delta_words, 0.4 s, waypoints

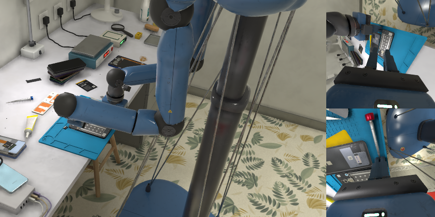R -81 973 1191, 0 100 1, 95 0 -30, 3. L -161 848 1059, 21 71 67, -21 71 -68, 22. Base. Camera 989, 8 59 80, 99 -13 0

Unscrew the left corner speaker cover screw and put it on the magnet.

R left 1 up 29 tipnear 2 cw 13 close 3 B500500500
